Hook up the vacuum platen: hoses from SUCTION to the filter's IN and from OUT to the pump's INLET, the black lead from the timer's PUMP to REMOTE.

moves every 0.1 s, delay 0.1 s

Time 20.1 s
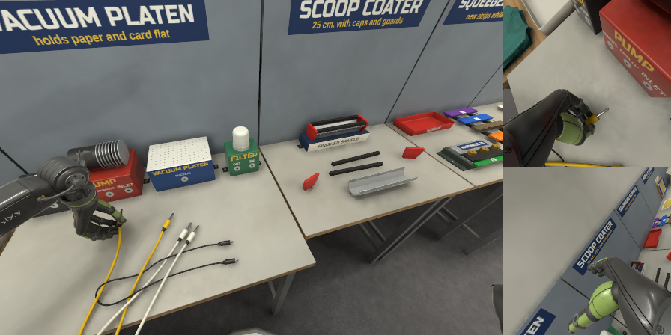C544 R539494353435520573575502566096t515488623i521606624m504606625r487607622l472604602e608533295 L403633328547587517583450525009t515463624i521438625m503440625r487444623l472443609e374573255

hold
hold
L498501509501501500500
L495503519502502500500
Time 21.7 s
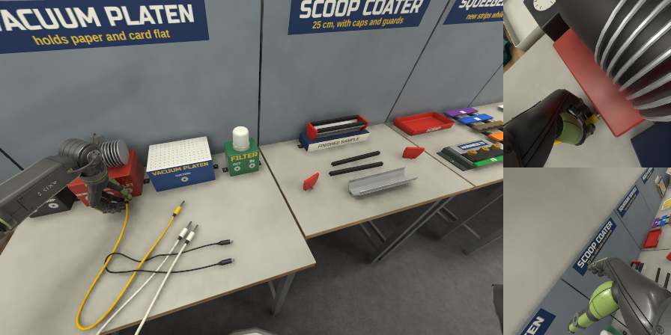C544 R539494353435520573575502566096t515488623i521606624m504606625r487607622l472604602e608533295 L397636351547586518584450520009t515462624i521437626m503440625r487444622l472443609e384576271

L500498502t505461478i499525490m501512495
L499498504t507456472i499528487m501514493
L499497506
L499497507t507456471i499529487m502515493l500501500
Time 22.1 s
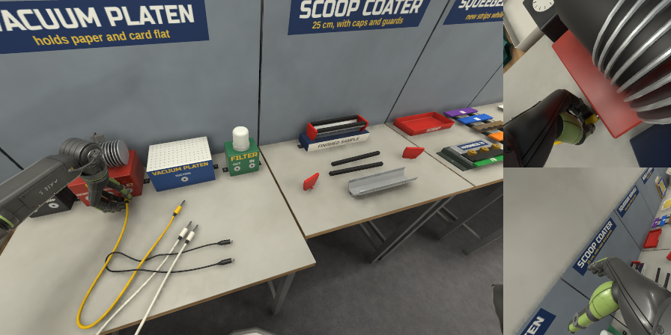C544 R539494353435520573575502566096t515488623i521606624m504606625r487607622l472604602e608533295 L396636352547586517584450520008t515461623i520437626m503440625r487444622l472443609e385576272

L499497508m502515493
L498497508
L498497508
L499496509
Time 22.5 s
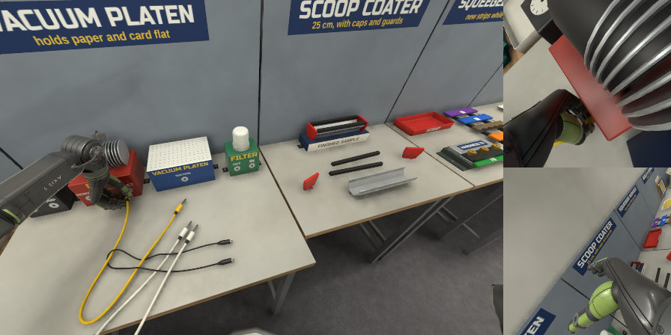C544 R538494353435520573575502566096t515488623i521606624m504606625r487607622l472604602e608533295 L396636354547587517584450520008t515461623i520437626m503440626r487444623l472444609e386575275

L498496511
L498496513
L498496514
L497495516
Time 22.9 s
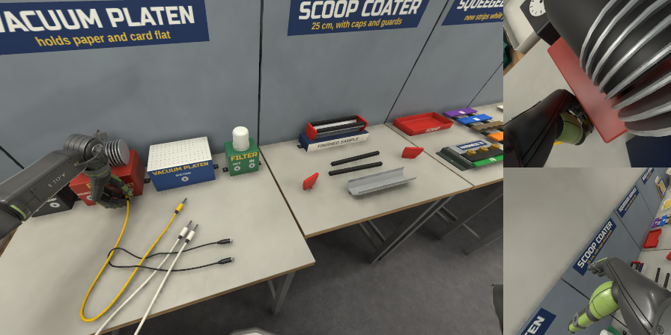C544 R538494353435519573575502566096t515488623i521606624m504606625r487607622l472604602e607533297 L395636356547587516584450521008t514460623i519436626m503439626r487443623l472444609e388575278

L498496513t508457472i500531486m502517492r501504499
L498496512
hold
hold
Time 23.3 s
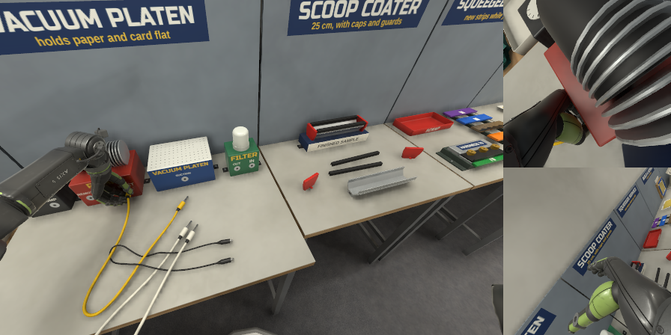C544 R538494353435519573575502566096t515488623i521606624m504606625r487607622l472604602e607533297 L395636358547587516584451521008t514460623i521436626m503439626r487443623l472444609e390575280

hold
L499497507
L500498502
L501499498r501510496
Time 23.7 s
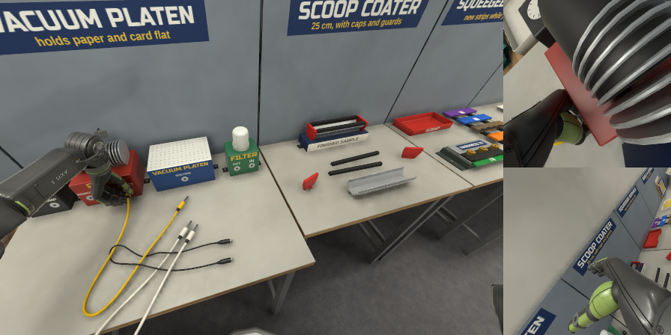C544 R538494353435519573575502566096t515488623i521606624m504606625r487607622l472604602e607533296 L395636357547587516584450521008t514460623i521436626m503439626r487443623l472444609e389575279

L501499496
L502499497
L502499497
hold
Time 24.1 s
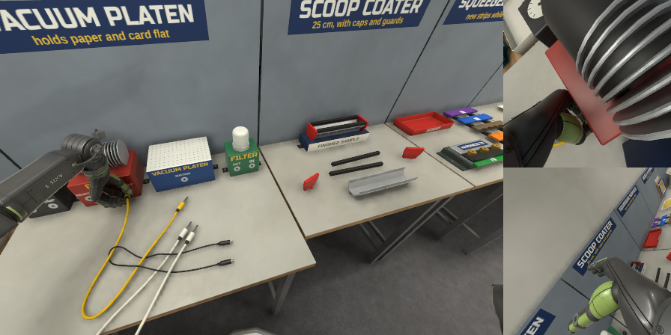C544 R538494353435520573575502566096t515488623i521606624m504606625r487607622l472604602e608533295 L395636355547587518584450520008t516461623i521437626m504440626r487445622l472444609e388575275

hold
R501499498 Lt506457473i498530487
Lt504467483i498523491m501511495r501503498l500497500
Lt500492496i499508497m500501498r501494499l499492501
Lt499510501i500498499m500494499r501488499l500490500
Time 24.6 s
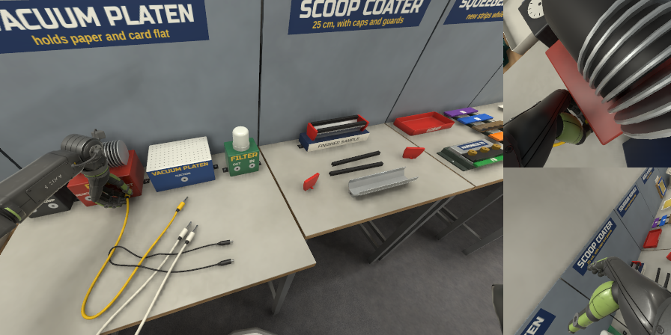C544 R539494353435520573575502566096t515488623i521606624m504606625r487607622l472604602e608533295 L395636355547586518584450519008t516461623i520437626m504440626r487445622l472443609e387575275

L501499497t499513501i501497499m500493499l500490500
Lt498514501i501497499m500493500r500492500l501493500
Lt499508500m500497500l501496500
Lt500502500
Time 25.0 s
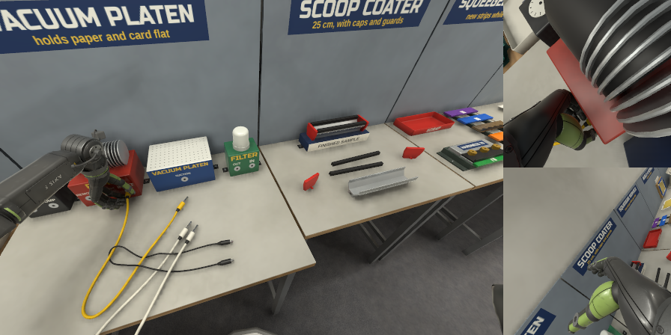C544 R539494353435520573575502566096t515488623i521606624m504606625r487607622l472604602e608533295 L395636355547586518584450520026t515474624i521433625m504432625r488433621l472432609e387575275

Lt500499500m500501500
Li500501500
L500497498t500499500
L498491493
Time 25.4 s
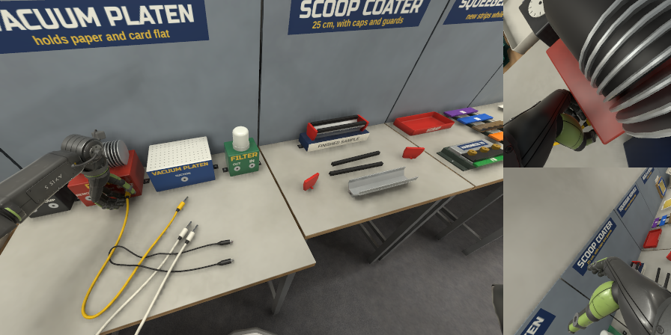C544 R539494353435520573575502566096t515488623i521606624m504606625r487607622l472604602e608533295 L395636355547586518584450520027t515474624i521433625m504433625r488432621l473431609e387575275

L496484486501500501500
L500481480506500507500
L506482476511501515500
L513485476514501520500
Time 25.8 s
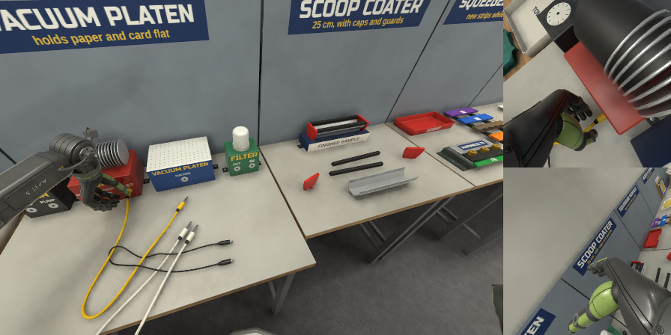C544 R538494353434520573575502566096t515488623i521606624m504606625r487607622l472604602e608533295 L395631350543588521587453518026t515474624i521434625m504433625r488432621l473431609e382573269

L517488478516502523500
L521491480516503524500
L525492481514504525500
L530492481511505525500
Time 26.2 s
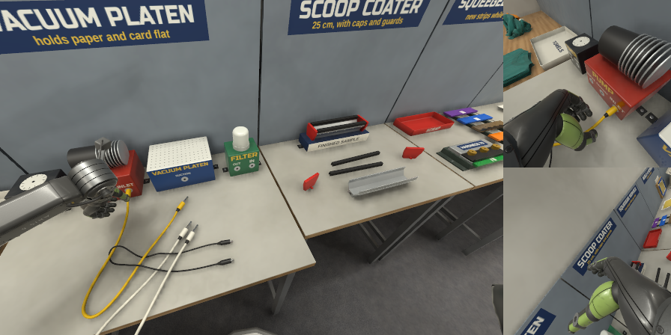C544 R539494353435520573575502566096t515488623i521606624m504606625r487607622l472604602e608533295 L401625341511590543599486506026t515474624i521434625m504433625r488432621l473431609e377573261

L535493480507507525500e513503522
L541493479498511520500e517490532
L544494480489514515500e520481537
L541497483481514506500e519475533
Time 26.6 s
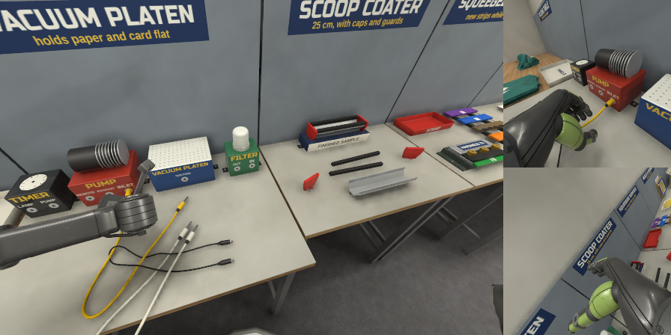C544 R538494353435520573575502566096t515488623i521606624m504606625r487607622l472604602e608533295 L416622332488587547598518492025t515474624i521434625m504433625r488432621l473431609e382573269

L538499487475513499500e516469528
L534501489473513493500e515465522
L533504490475512491500e515466519
L535509489482508492500e521476521
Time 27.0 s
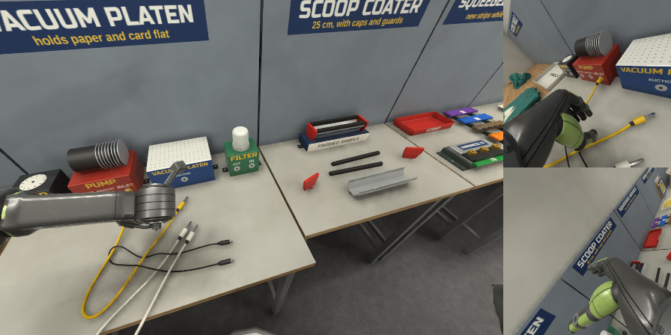C544 R538494353435520573575502566096t515488623i521606624m504606625r487607622l472604602e608533295 L431623326495598521595511470025t515474624i521434625m504433625r488432621l473431609e389561282

L536515489489504495500e523494521
L527519492e519507516
L515519495
L505511497
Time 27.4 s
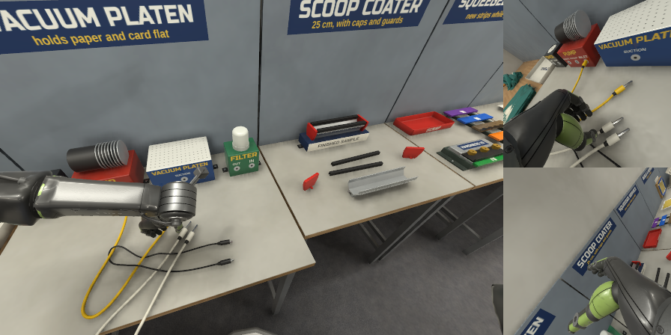C544 R538494353435520573575502566096t515488623i521606624m504606625r487607622l472604602e607533295 L445631321504600502592497462025t515474624i521434625m504433625r488432621l473431609e398557290

L501504498
hold
hold
hold
hold
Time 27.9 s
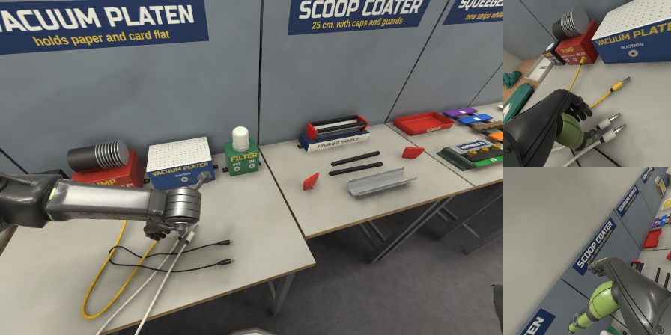C544 R539494353435520573575502566096t515488623i521606624m504606625r487607622l472604602e608533295 L446633321504600502592497462025t515474624i521434625m504433625r488432621l473431609e400559291

L498499499
hold
hold
hold
L498509505
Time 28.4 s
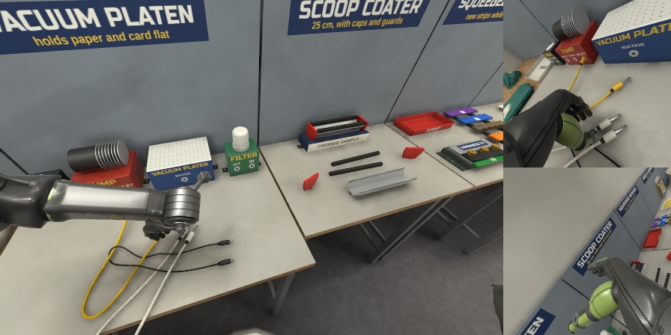C544 R539494353435520573575502566096t515488623i521606624m504606625r487607622l472604602e608533295 L446633321504600502592497462025t515474624i521434625m504433625r488432621l473431609e400559291

L497518510499499499500
L498522508
L499521503
L499517500
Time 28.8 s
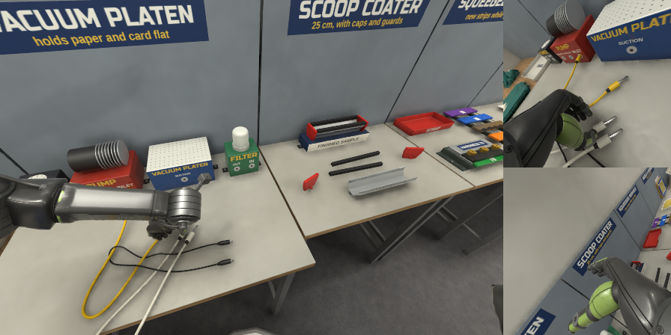C544 R539494353435520573575502566096t515488623i521606624m504606625r487607622l472604602e608533295 L445639324505600501593496463025t515474624i521434625m504433625r488432621l473431609e401562291

L500513499
L500507499
hold
Li500499501m500499501
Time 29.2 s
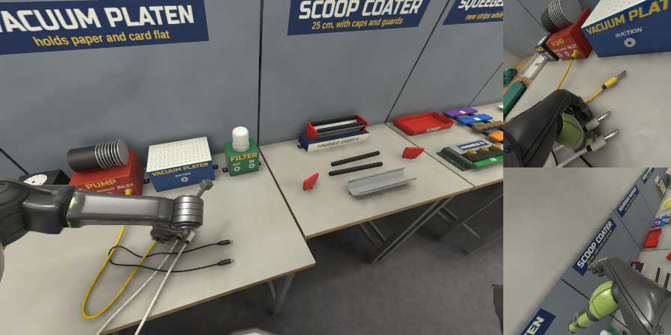C544 R538494353435520573575502566096t515488623i521606624m504606625r487607622l472604602e608533295 L445644325504600502593497463025t515474624i521434625m504434624r488432621l473431609e402565292

hold
Lt500496500i500502501m500503501r500504500l500505500
L500503498i500503500
Lt500496500i500504500m500504500r500504500l500505500
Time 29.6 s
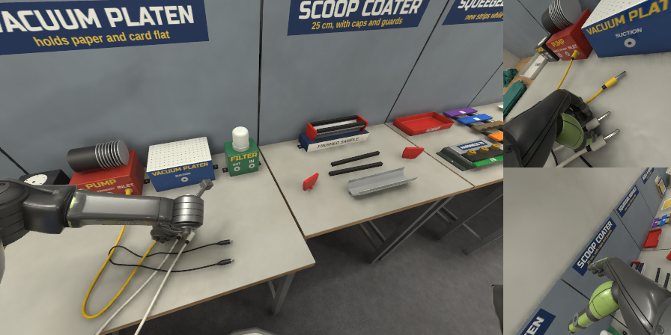C544 R538494353435520573575502566096t515488623i521606624m504606625r487607622l472604602e608533295 L445644325504600502593497463025t515474624i521434625m504434624r488432621l473431609e402565292

Lt500496500i500505500m500504500r500504500l500505500
Lm500504500r500504500l500505500
Lt500496500i500505500m500504500r500504500l500505500
L502503497499500499500t500496500i500507499m500504500r500504500l500505500
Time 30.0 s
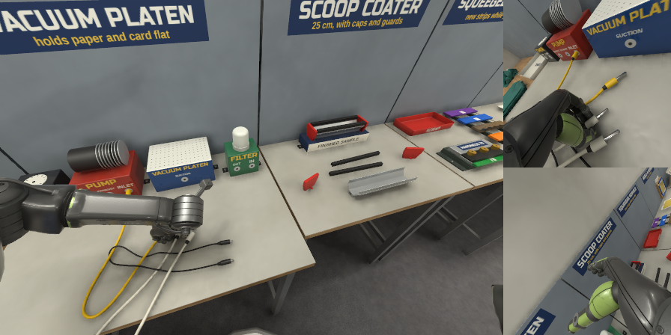C544 R538494353435520573575502566096t515488623i521606624m504606625r487607622l472604602e608533295 L445644325504600502593497463016t515469624i521437626m504439625r488438621l472438609e402565292

Lt500501500m500499500r500504500l500505500
Lt500495499i500504499m500501500r500505500l500502500
Lt502483494i499508497m500503498
Lt503472489i499513495m500507497
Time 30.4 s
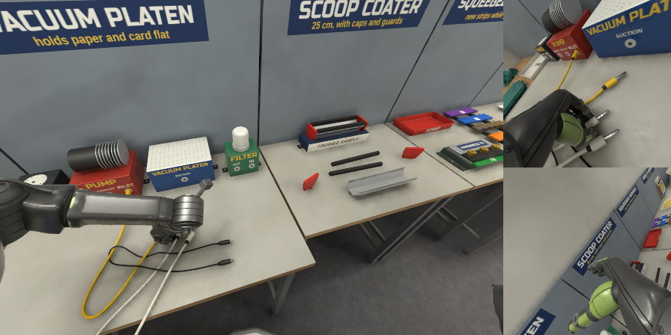C544 R538494353435520573575502566096t515488623i521606624m504606625r487607622l472604602e608533295 L445644325504600502593497463014t515469625i521440626m504440625r488443621l472444609e402565292

Lt504471487i499516494m500508497
Lt503472488i499517494
Lm501508497
Lr500502500l500501500
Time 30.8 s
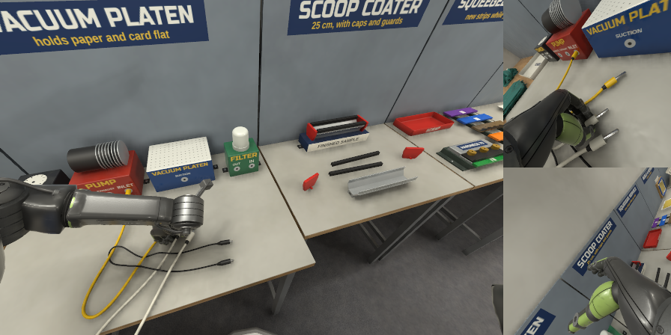C544 R538494353435520573575502566096t515488623i521606624m504606625r487607622l472604602e608533295 L445644325504600502593497463010t515465624i521439626m503441625r488445622l472444609e402565292

Lt503472488i499518493m501509496
hold
hold
hold
hold
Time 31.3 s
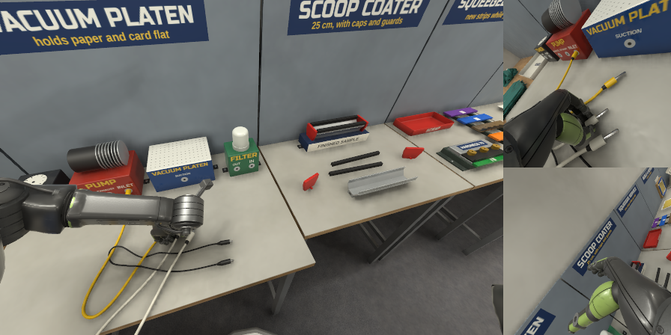C544 R538494353435520573575502566096t515488623i521606624m504606625r487607622l472604602e608533295 L445644325504600502593497463010t515464624i521439626m504441625r488445622l472444609e402565292

L500494497
L500482498500499499500
L499467501501495496500
L500458503501491493500
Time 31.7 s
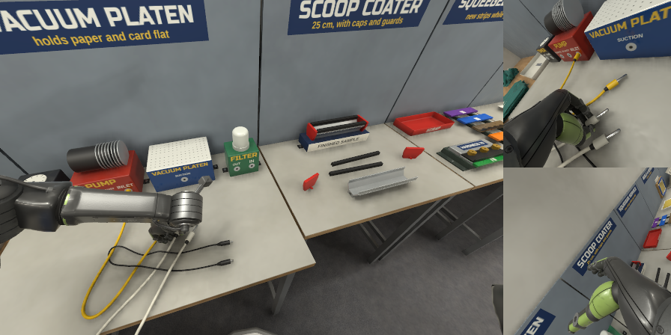C544 R539494353435520573575502566096t515488623i521606624m504606625r487607622l472604602e608533295 L445641324505600502593496464009t515464624i521439626m504441625r488445622l472445609e401563291

L500453504501489492500t502479492i500515495m501507497l500501500
L500451506501489492500
L501452509501488491500t503476490i499516494m501508497e495468495
L502458511501486489500t504473488i498517493m500509496r500502500e496471495
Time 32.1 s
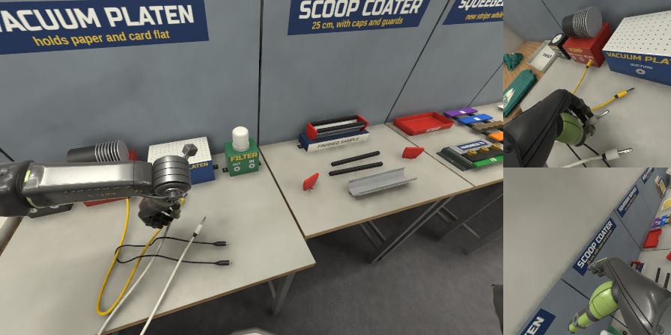C544 R538494353435520573575502566096t515488623i521606624m504606625r487607622l472604602e608533295 L446622327515599506597487478009t515464624i522440626m504441625r488446622l472445609e396555288

L502473512500485488500t504472488i498518493m500510496
L501492513499485487500r500501500
L501516513498485487500
L501533513498485487500
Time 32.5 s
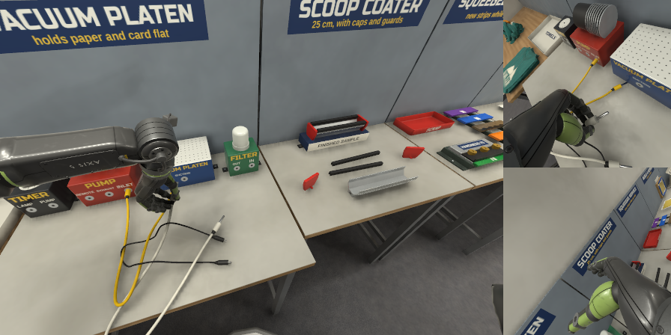C544 R539494353435520573575502566096t515488623i521606624m504606625r487607622l472604602e607533295 L447610333530595511595470499009t513464624i522440626m503440626r488447622l472445609e395547287

L501542512498487488500
L500542510498489490500
L500534508499491492500
L499523506499493494500
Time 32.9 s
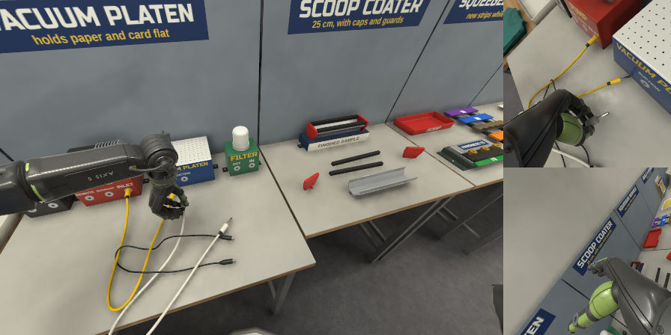C544 R539494353435520573575502566096t515488623i521606624m504606625r487607622l472604602e608533295 L448627339544589515587454519009t513464624i522440626m503440626r488447622l472445609e395558287

L499511503
L500503500500499499500
hold
hold
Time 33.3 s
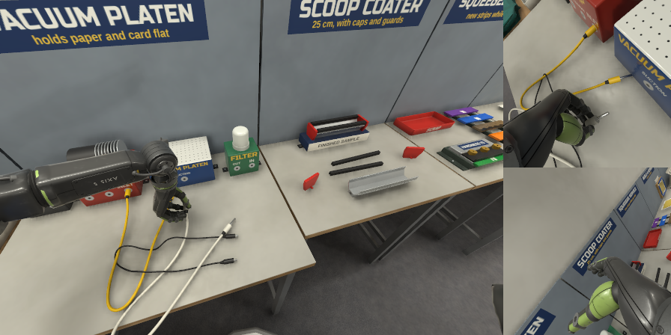C544 R539494353435520573575502566096t515488623i521606624m504606625r487607622l472604602e608533295 L448633341547586517583450525009t513464624i522440626m503440626r488447622l472445609e395562287

L497501508501498500500
L493503518501497501500
L491504527501496501500
L490505532501496500500
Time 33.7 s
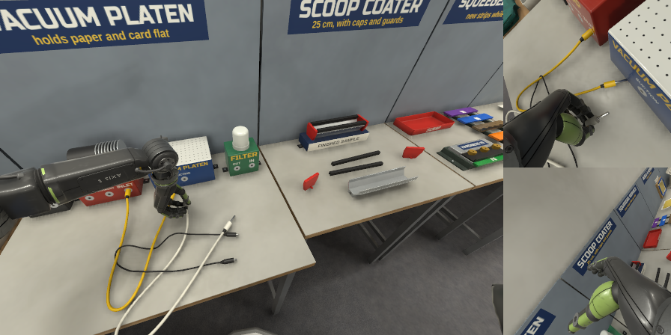C544 R539494353435520573575502566096t515488623i521606624m504606625r487607622l472604602e608533295 L446634346546587519583450527009t513464624i522440626m503440626r488447622l472445609e397563288

L490503532501497500500
L491501529
L493499522
L495499514
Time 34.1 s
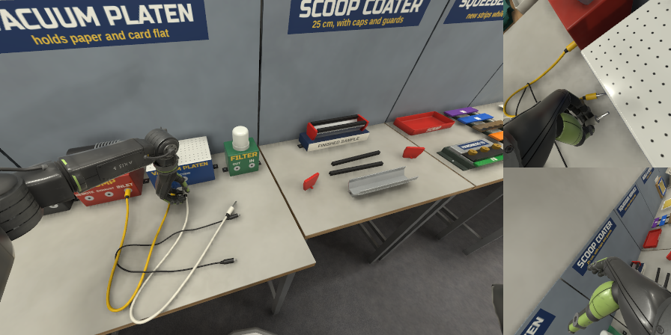C544 R539494353435520573575502566096t515488623i521606624m504606625r487607622l472604602e607533295 L442636360545587521582450529009t513464624i522440626m503440626r488447622l472445609e403564292

L496499510
L498499509
L498498506
hold
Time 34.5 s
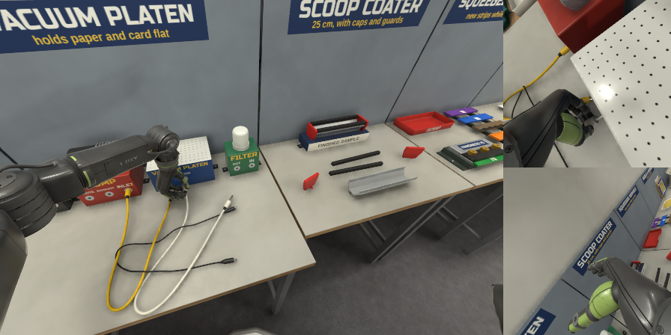C544 R539494353435519573575502566096t515488623i521606624m504606625r487607622l472604602e607533295 L441637364545587520582451529009t511463623i522440626m503439627r488448622l472445609e407565295

hold
hold
hold
hold
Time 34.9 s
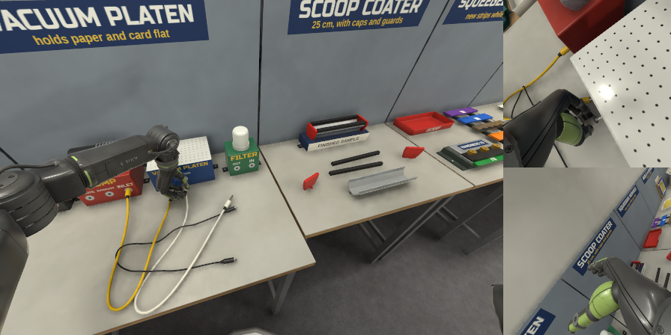C544 R538494353435520573575502566096t515488623i521606624m504606625r487607622l472604602e607533296 L441637364545587520582451530009t511463623i522440626m503439627r488448622l472445609e407565295

hold
L499496502
L500496502
L500497501
L499497500
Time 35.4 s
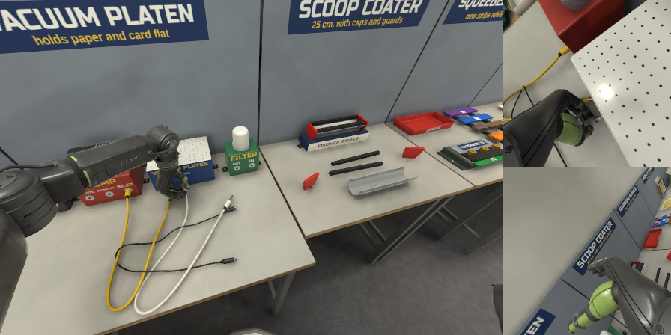C544 R538494353435520573575502566096t515488623i521606624m504606625r487607622l472604602e607533295 L441637364545587521582450530009t511463623i522440626m503439627r488448622l472445609e407565295

L498497500
L499496500
L499496499
hold
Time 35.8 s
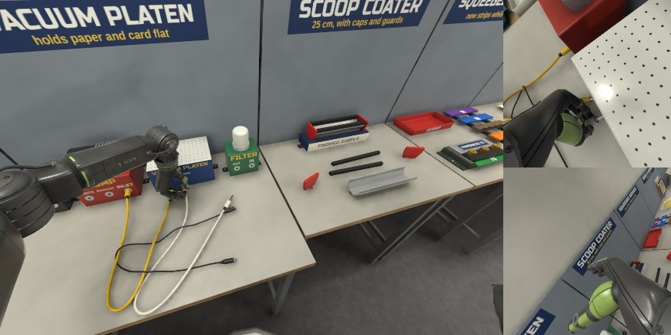C544 R538494353435520573575502566096t515488623i521606624m504606625r487607622l472604602e607533295 L441636363545587521582450529009t512463623i522440626m503439627r488448622l472445609e406565294

L501498499
L502499500
hold
L500500498
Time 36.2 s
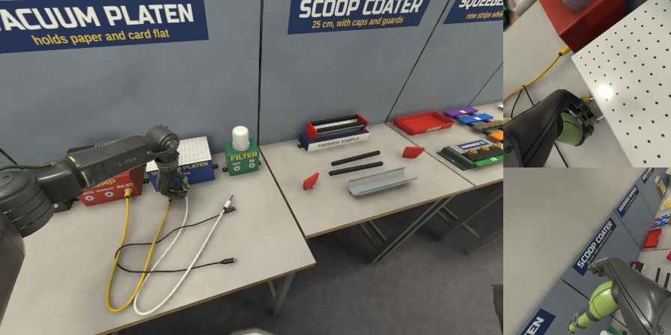C544 R539494353435520573575502566096t515488623i521606624m504606625r487607622l472604602e607533295 L442636363545587521582450529009t512463623i522440626m503439626r488448622l472445609e406565294

hold
L499500499
L498500501
hold
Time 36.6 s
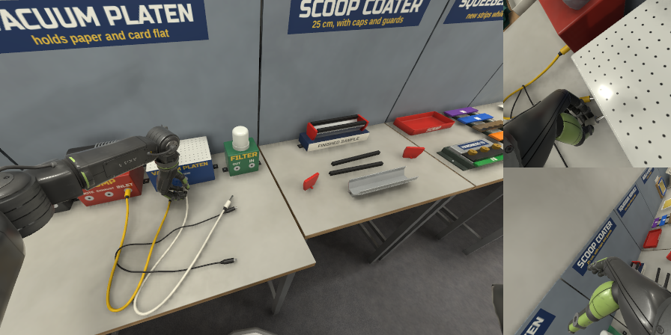C544 R539494353435520573575502566096t515488623i521606624m504606625r487607622l472604602e608533295 L442637363545587521582450529009t512463623i522440626m503439626r488448622l472445609e406565294

L499498502
hold
L498498501
L499498501
